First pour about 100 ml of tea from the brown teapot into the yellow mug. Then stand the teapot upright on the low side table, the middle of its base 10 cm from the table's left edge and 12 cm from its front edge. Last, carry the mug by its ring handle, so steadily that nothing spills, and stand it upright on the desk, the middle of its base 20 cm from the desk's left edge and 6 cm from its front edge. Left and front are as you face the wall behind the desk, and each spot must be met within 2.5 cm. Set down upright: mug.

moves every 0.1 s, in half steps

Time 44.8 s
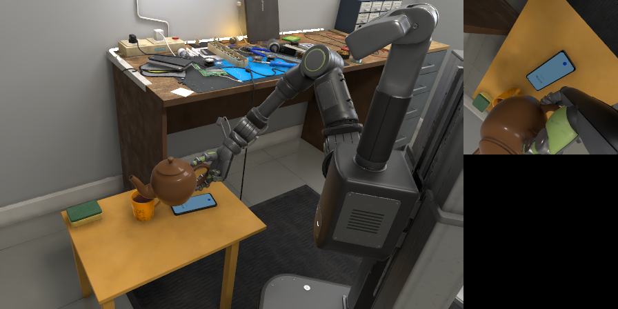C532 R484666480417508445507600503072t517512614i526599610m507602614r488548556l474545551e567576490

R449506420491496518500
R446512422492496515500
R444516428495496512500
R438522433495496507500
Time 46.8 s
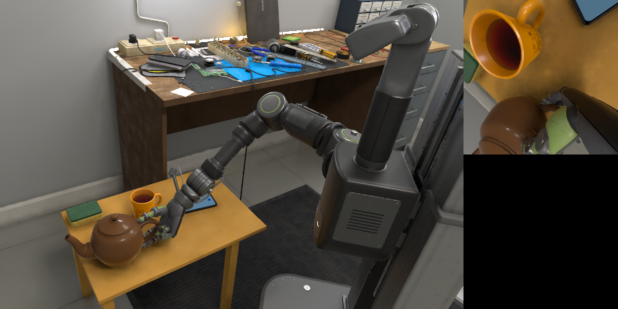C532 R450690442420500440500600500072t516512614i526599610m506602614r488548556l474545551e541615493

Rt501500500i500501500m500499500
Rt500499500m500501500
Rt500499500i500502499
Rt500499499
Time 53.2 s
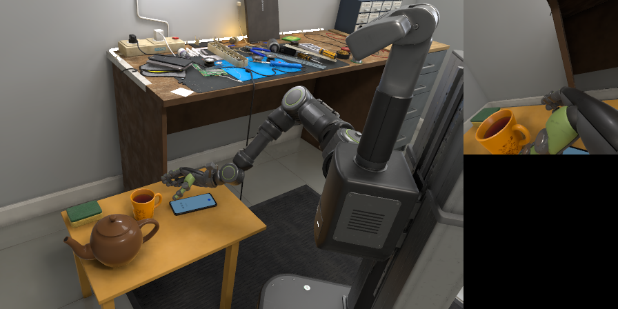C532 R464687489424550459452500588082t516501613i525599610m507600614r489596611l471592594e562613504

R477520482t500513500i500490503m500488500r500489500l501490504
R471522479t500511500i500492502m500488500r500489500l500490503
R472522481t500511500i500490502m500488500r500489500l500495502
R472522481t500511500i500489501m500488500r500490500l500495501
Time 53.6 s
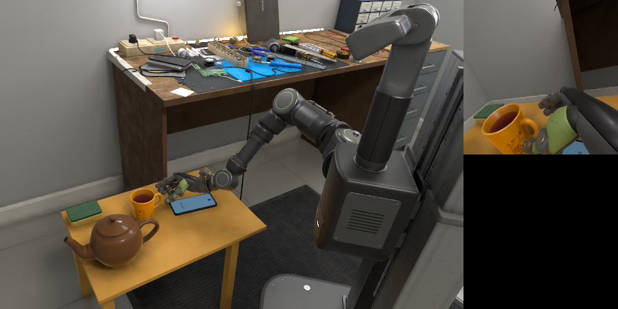C532 R459691485424550459452500588053t516516613i525586613m507584614r489581611l472580598e554614501

R476522483t500510500i500489501m500493500r500496500
R479518486t500502500i500492501m500495500r500497500
R484514490t500503500i500499500m500497500
Ri500498500
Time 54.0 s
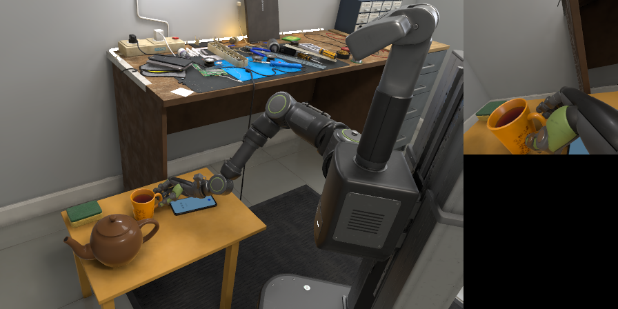C532 R455693482424550459452500588039t516522614i525576614m507577614r489577611l472577598e549616498

Rt500507499i500499500m500498500
Rt500502500m500499500
hold
Rt499500500i500497500m500498500r500498500l500503500
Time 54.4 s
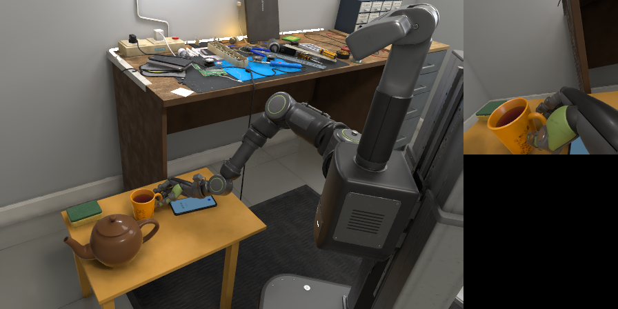C532 R455693482424550459452500588034t516525613i525575614m507576614r489577611l472577598e548616498

Rt500504500i500494500m500495500r500495500l500500501
Rm500495500r500495500
Rt500504500i500495500m500495500r500494500l500497501
Rt500504500i500496500m500495500r500494500l500495501
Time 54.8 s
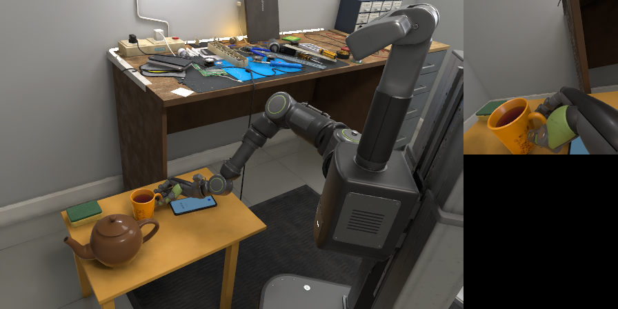C532 R455693482424550459452500588024t516529613i525568614m507570614r489571611l472576599e548616498

Rt500504500i500495499m500495500r500494500l500495501
Rt500504500i500495499m500494500r500494500
Rt500504500i500498500m500494500r500494500l500496500
Rt500504500m500494500r500494500l500496500
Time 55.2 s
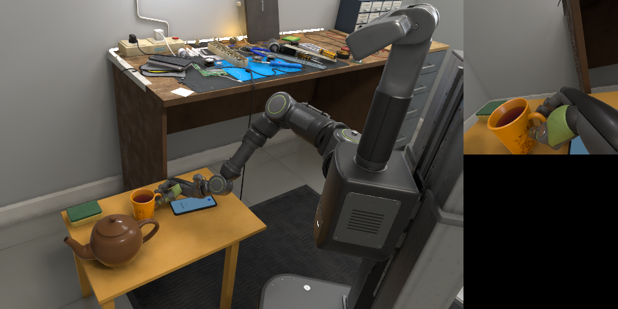C532 R455693482424550459452500588014t516534613i525564613m507563615r489563612l472570599e548616498

Rt500505500i500499500m500494500r500494500
Rt500505500i500496499m500494500r500494500l500499500
Rt500505500i500496499m500499499r500494500
Rt500505500i500496499
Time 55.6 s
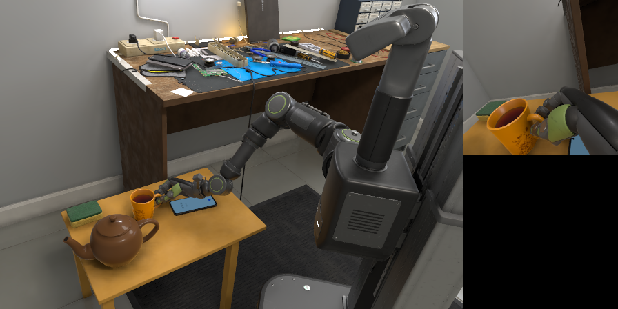C532 R455693482424550459452500588005t516538614i525560612m507559615r489557612l472568599e548616498

Rt500503500
Rt500500499r500498499
hold
Rt501513495i499497499m499497499r500501500l500495500
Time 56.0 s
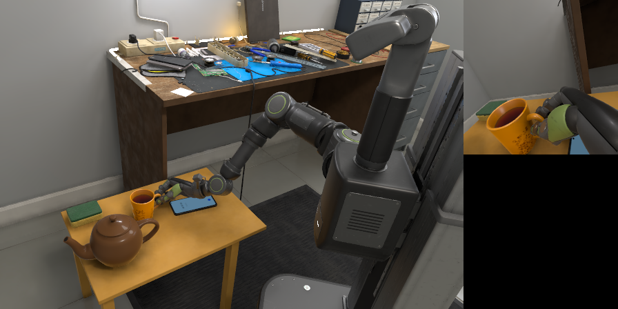C532 R455693482424550459452500588005t516539613i525559612m507561614r489555611l472568599e548616498

Rt503527488i498491497m499494497r500500499l500489500
Rt506537479i498485494m499490496r500497499
Rt506533480i498484493m500489495r500494498
Rt506529483i497484494r500493497
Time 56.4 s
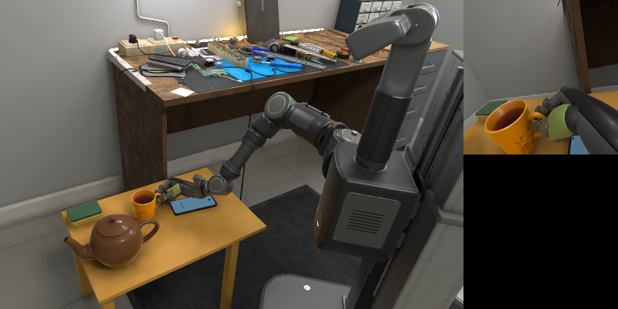C532 R455694482424550459452500588000t516545612i528557611m507561614r489556611l472558599e548616498

Rt505522489i496489496m499490496r500495498
Rt504521490i494490496m498491496
Rt506526487i493488495m498491496r500494498
Rt507530484i496485494m499490496
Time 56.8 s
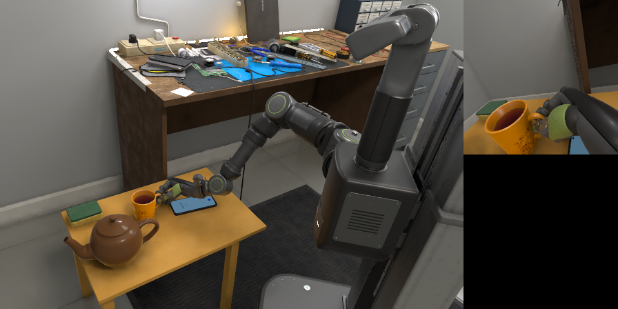C532 R455693482424550459452500588001t515542612i524558612m506560614r489554611l472557599e548616498

Rt506525488i499488496m500493497r500497499
R499504503498500501500t506524488i500489496r500499499
R499502503
R501498502497500504500r500498499
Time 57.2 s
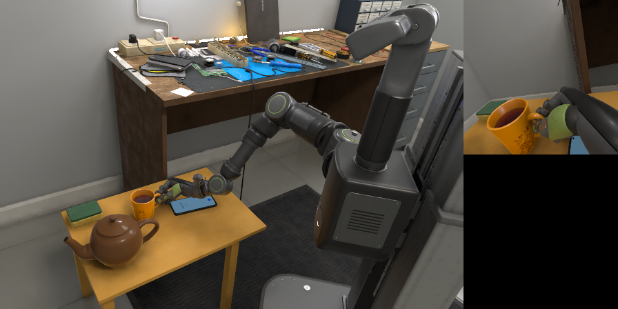C532 R455693482424550458452500588001t516542612i525558612m507560614r489554610l472557599e548616498

R500490500497500506500
R498484501493500508500
R498476501493500508500t507529486i498488496m499492497
R499474503495500507500t507532482i497486494m499491496r500497499
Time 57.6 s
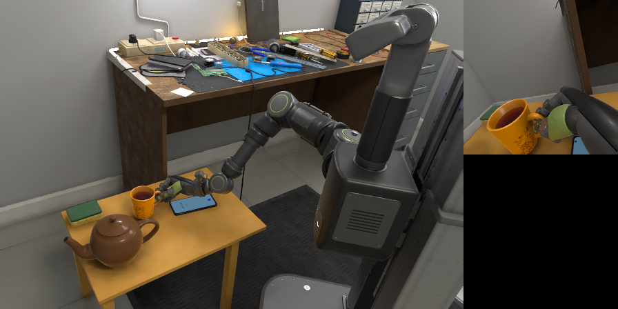C532 R455690482422545457452501588000t516542612i525558612m506560614r489554611l472557599e550616499

R501474502t508535480i497485494m499490496
R498478501t507533481i499483493m500490495
R498486501t507532481i502481492m500490495
hold
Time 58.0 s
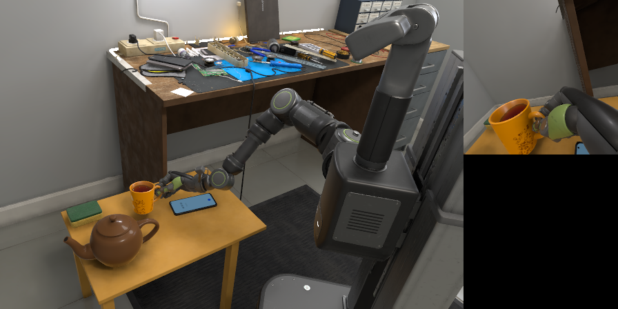C532 R455686482422544457452501588000t516544612i521559612m507559614r489552610l472557599e552614500

hold
hold
hold
hold
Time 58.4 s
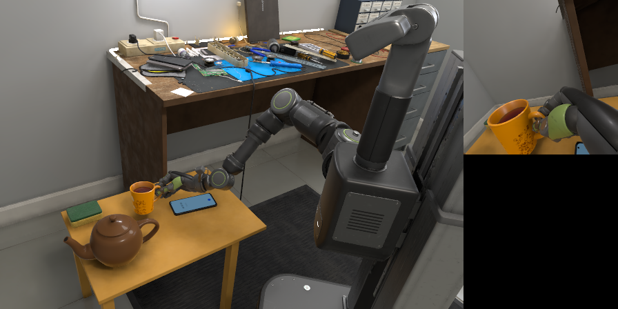C532 R455686482422544457452501588000t516544612i522559612m507559614r489553610l472557599e552614500

hold
hold
hold
Rt506531482
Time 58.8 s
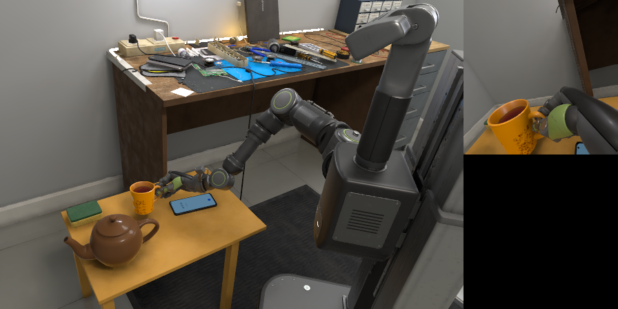C532 R455686482422544457452501588000t516544612i522559612m507559614r489553610l472557599e552614500

hold
hold
hold
hold
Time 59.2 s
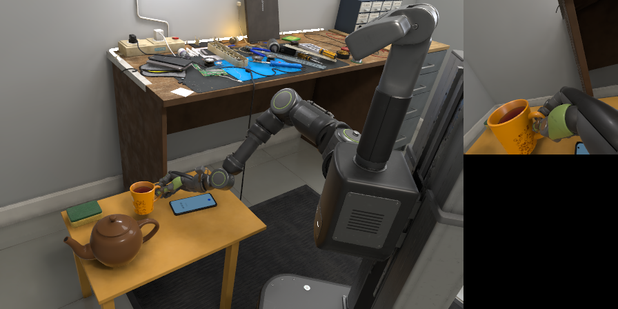C532 R455686482422544457452501588000t516544612i522559612m507559614r489553610l472557599e552614500

hold
hold
hold
R503486501501500502500
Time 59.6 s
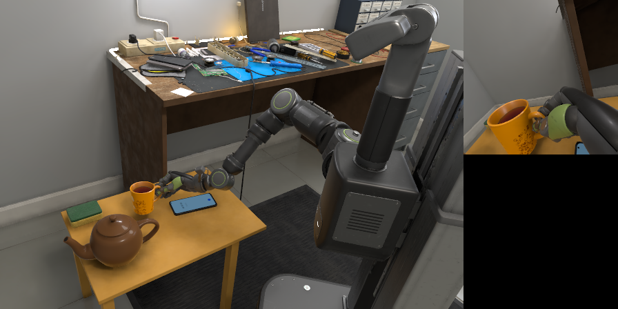C532 R455686482422544457452501588000t516544612i522559612m507559614r489553610l472557599e552614500

R505468502506500503500
R508444503509500504500
R511430503511500503500
R518414509511498503500
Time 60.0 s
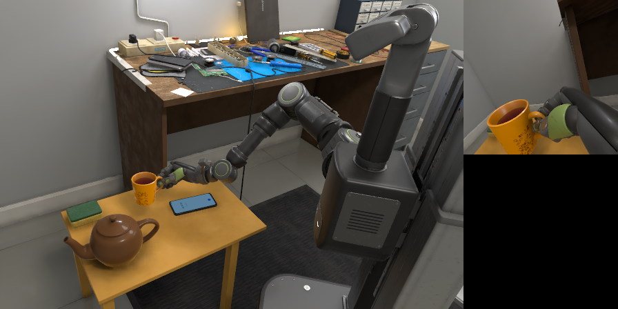C532 R457675482421546460452495588000t516544612i522559612m507559614r489553610l472557599e557609502

R524406515511496503500
R529404521508494503500t505531482i500481492m499489494r500499500
R531408525505494502500e616526519
R528420524501492502500e618576510
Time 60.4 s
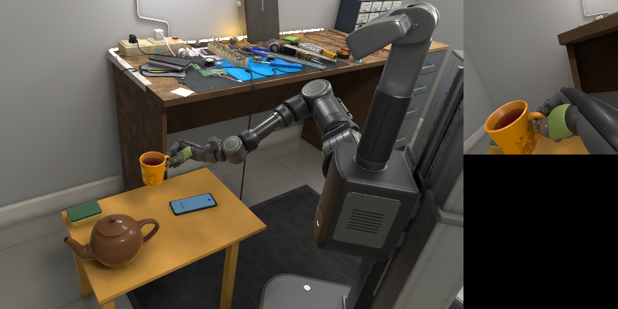C532 R463657487422548460450489586000t515544612i524558612m506560614r489554611l472557599e575607506

R524432519499492503500t506530483i499483493e606612499
R523438518499490503500
R526430520499490503500
R533418528501490502500t507530483i500481492
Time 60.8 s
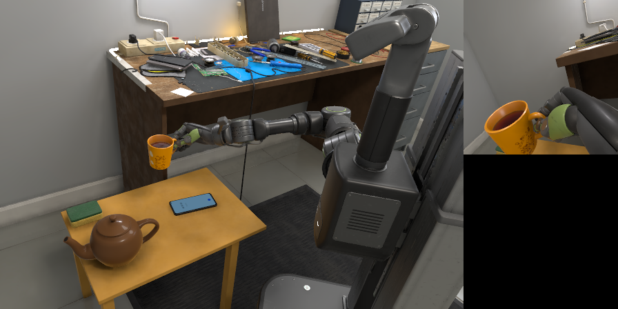C532 R468643490424547455445490583000t515544612i522559612m506560614r489554611l472557599e592626505

R537414532501490502500
R537410532501490502500
R537408532498490501500i498484493
R535406533498490501500
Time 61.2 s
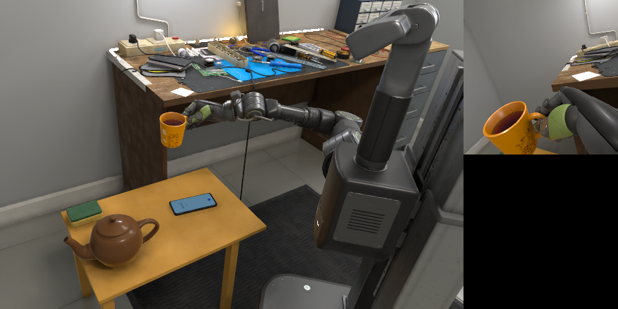C532 R475626496427547451440489579000t515544612i528557611m506561614r489556611l472557599e599629502

R535408533498490501500t508530483i497486494m499487494r500496498
R536408531499490503500i494491497r500494498
R536410535499490503500i494493498r499492497
R538412539498492501500t509530483i494489496
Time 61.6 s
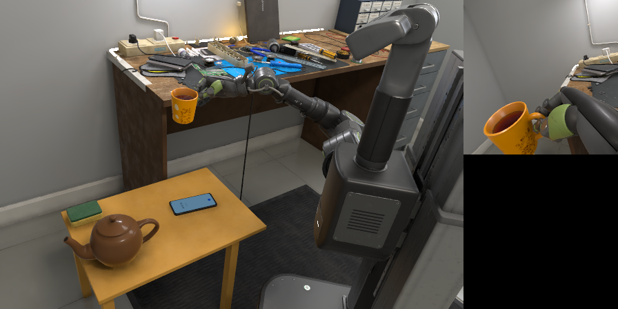C532 R483609502430547447435489575000t515544612i526560612m506560614r488554611l472557599e601629502

R537424553498498501500i496483493r500496499
R536436565498506501500
R534460582498516501500i497483493r501499500
R532480592498522501500i498483493r500501500
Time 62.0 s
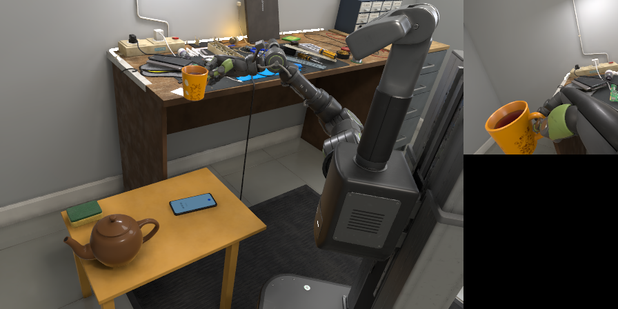C532 R490597515427547450439489579000t515543612i523559612m506560614r488553611l472557599e599628502

R529498598500526500500
R525506600500528500500
R522510599498530501500i496484494r500498499
R521512597498530501500i495485494r500496499
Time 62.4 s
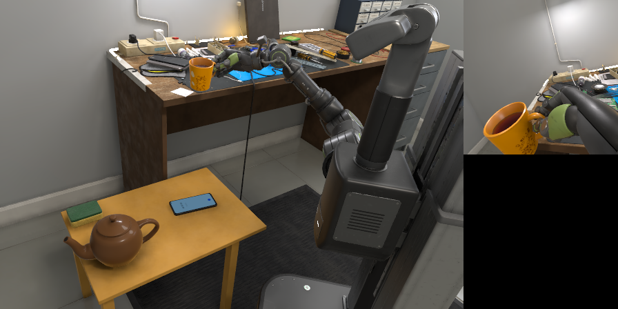C532 R494598534419547464455489588000t515543612i528558612m506560614r488554611l472557599e600629502

R521512593498528501500
R519510589500528500500
R517508581498526501500t509532482i493488495r500498499
R516508575498524501500
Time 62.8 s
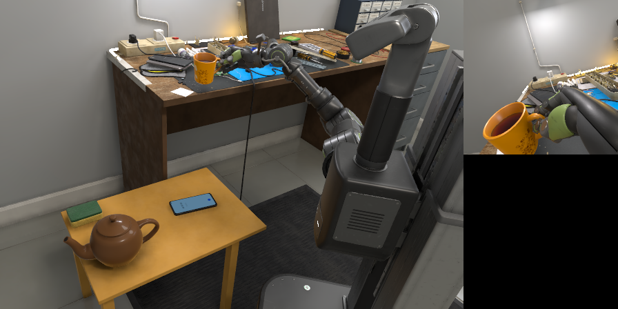C532 R498600551414547479471489595000t515543612i528557612m506560614r488554611l472557599e599628502

R514508562498520501500t510532482i494486494
R512506553501516502500i495484493r501497499
R509504543501512502500
R507504535501510502500
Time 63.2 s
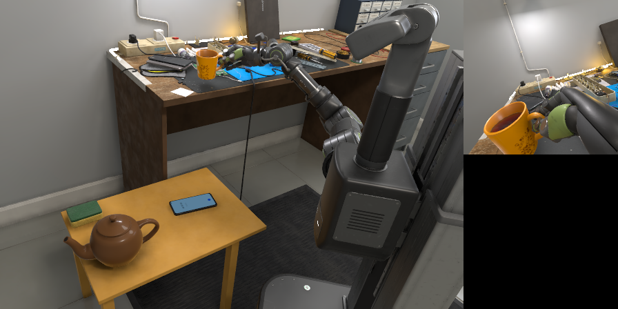C532 R500601561413547488480489597000t517543612i527558612m506559614r489553611l472557599e599627503

R505504522
R500502509498504501500i496482492r499500500
hold
hold
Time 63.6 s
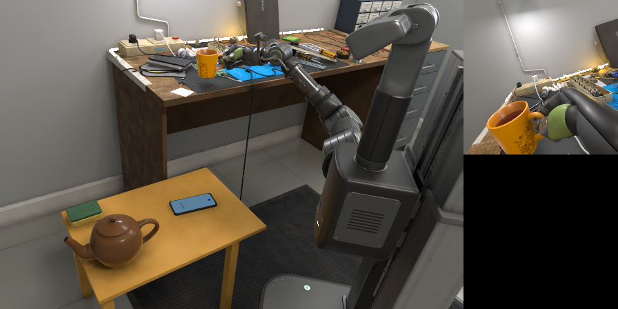C532 R500601563412547490483489598000t517543612i523559612m506559613r488551610l472557599e598626503

hold
hold
hold
R501502502
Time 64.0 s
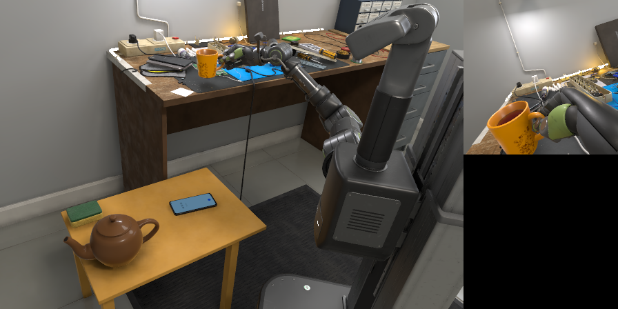C532 R500601563412547490483489598000t517543612i523559612m506559613r488551610l472557599e598626503

Rt508531483i499481492m500490495r501502501
hold
R500502500501500502500
R501514502502500504500
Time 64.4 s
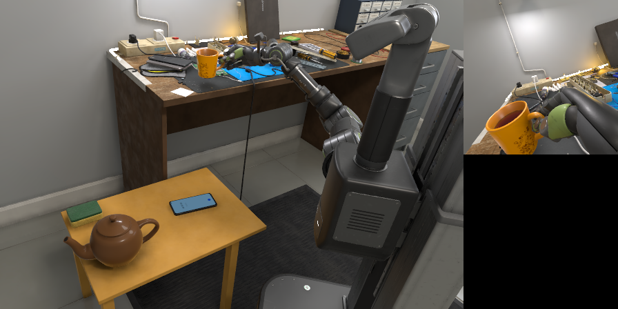C532 R501601563412547490483489598000t517543612i526558612m506559614r488552610l472557599e598626503

R501526502501500506500
R501536502501500506500
R501534502501500506500
R501532502
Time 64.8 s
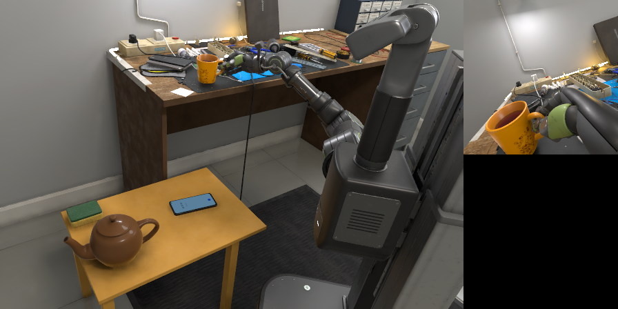C532 R501607563411544491483487598000t517543612i526558612m506559614r489552611l472557599e601630501

R501526502
R500518500
Rt507531483r500502500
hold
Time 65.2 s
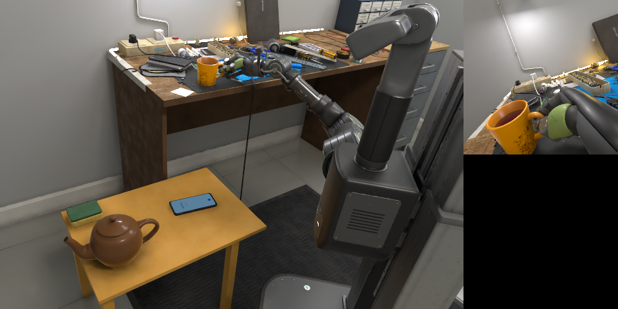C532 R501609563411544491483487598000t517543612i526559612m506559614r488553610l472557599e602631501

hold
Rt506530483r500499500
hold
R496506502t504520491i497487495m500492497r500499500
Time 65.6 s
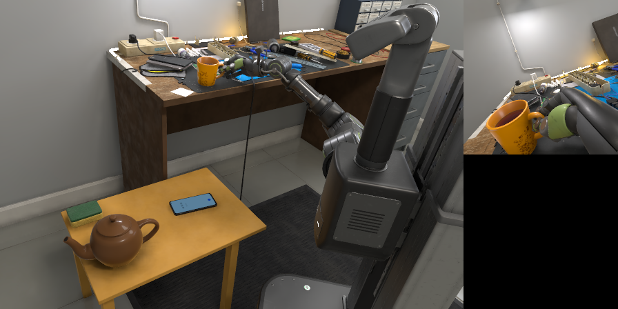C532 R501609563410544491483487598000t517543612i526559612m506559614r488553610l472557599e602631501

Rt501505498i499497499m500498499r500501500
Rt500499500i500501500m500501500l500501500
Rt500499500m500501500r500503500l500502500
Rt500499499i500501500m500502499r500504501l500503500
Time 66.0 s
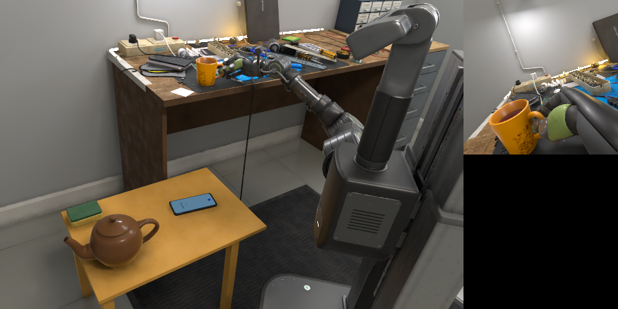C532 R501609563411544490483487598004t517541613i526562612m506561614r488553610l472558599e602631501

Rt500498499i500501500m500503499l500503501
Rt500493499i500507501m500507500r500509501l500509501
Rt499485500i500513502m500512501r500521501l499514500
Rt499484501i499514501m500514501r500518500l500512500
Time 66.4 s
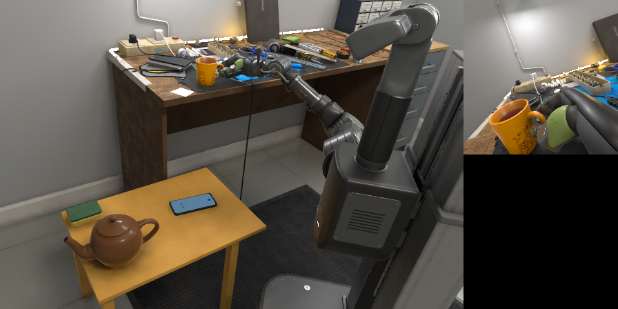C532 R501609563410544490483487598023t517531612i526571614m506570614r488568611l471569600e602631501

Rt499489502i499508501m500509501r500510500l501508499
Rt500495501m500504500r500506500l501507499
hold
hold
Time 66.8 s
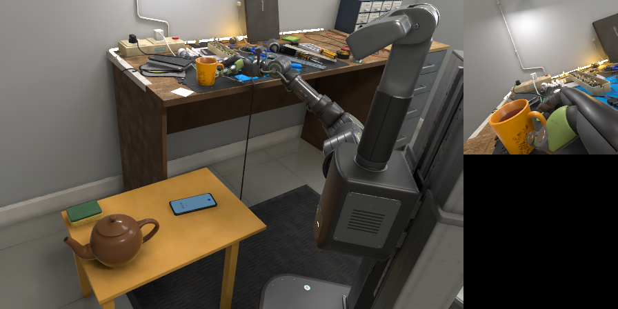C532 R501609563410543490483487598036t516524613i525576614m506577614r488576611l472577599e602631501

hold
hold
hold
hold
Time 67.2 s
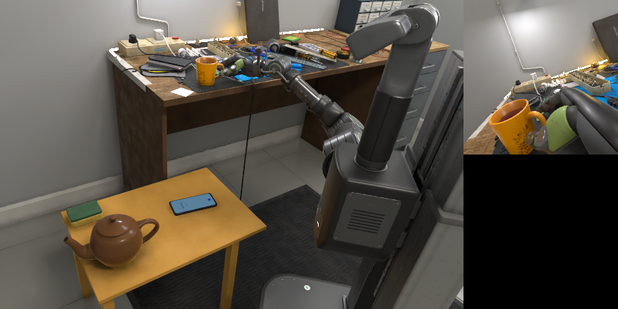C532 R501609563410543490483487598036t516524613i525576614m506577614r488577611l472577598e602631501

R513494507t500498500i500502500m500502500r500502500l500502500
R530484514t500492500i500507499m500507500r500507500l500507498
R550472522t500487500i500512499m500512500r500512500l499511497
R561466527t500483500i500516498m500516500r500516500l499514495
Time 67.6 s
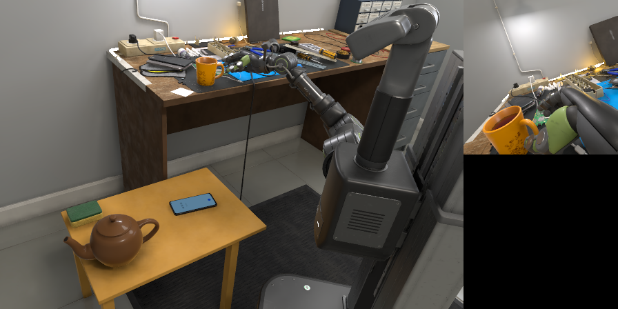C532 R507605565410543491483487598054t516515613i525586613m506586614r488586612l472584597e602632500

R566462527t500482500i500516497m500516500r500515500l499515494
R564460528t500486500i500512497m500512500r500511499
R558466524m500508500l499507496
R550470523r500504499
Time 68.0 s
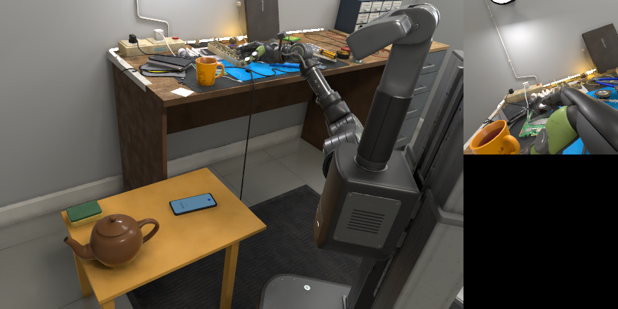C532 R520597570410543490483487598084t516499613i525600610m506601614r488600611l471596592e602631500

R539478518
R530482514m500501500
R516492510
hold
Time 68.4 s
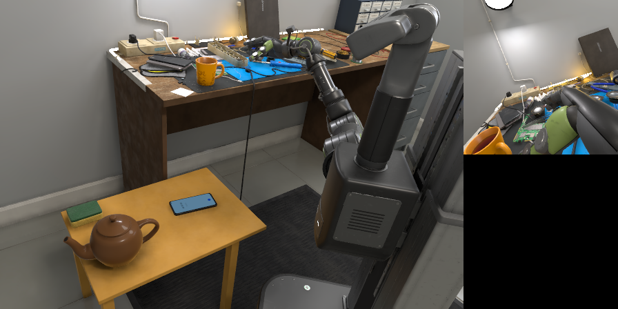C532 R525594572410543490483487598084t516498613i525600610m506602614r488601610l471595592e602630501

hold
hold
hold
hold
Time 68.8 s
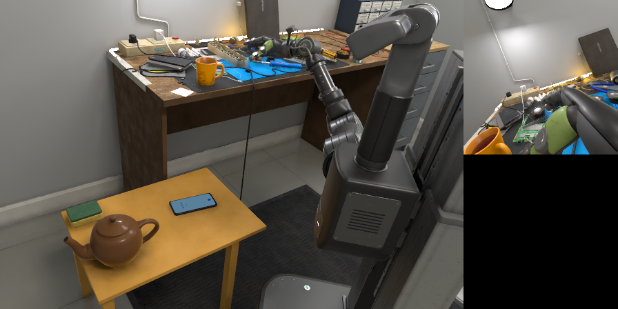C532 R525594572410543490483487598084t516498613i525600610m506602614r488601610l471595592e602630501

hold
hold
hold
hold
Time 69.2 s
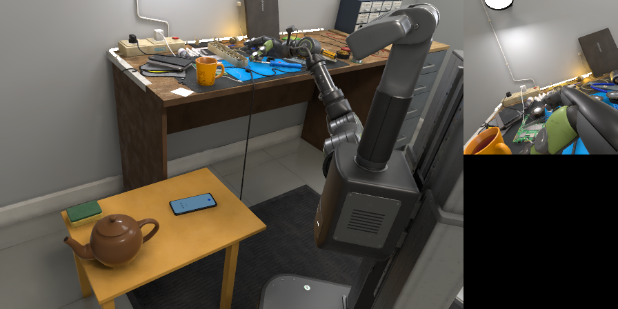C532 R525594572410543490483487598084t516498613i525600610m506602614r488601610l471595592e602630501

hold
hold
hold
hold
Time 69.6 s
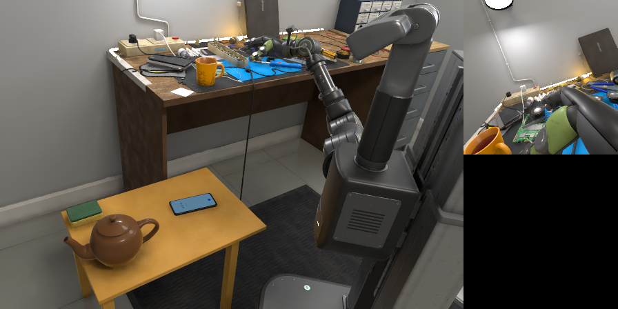C532 R525594572410543490483487598084t516498613i525600610m506602614r488601610l471595592e602630501

hold
hold
hold
hold
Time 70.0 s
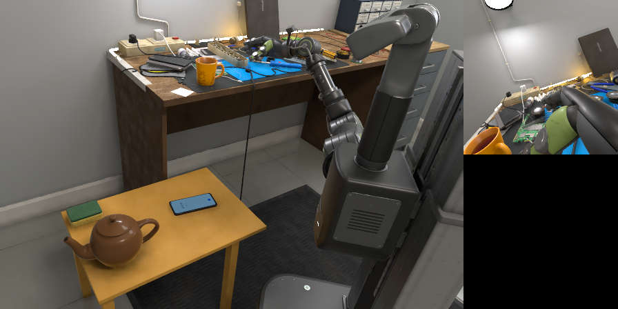C532 R525594572410543490483487598084t516498613i525600610m506602614r488601610l471595592e602630501

done
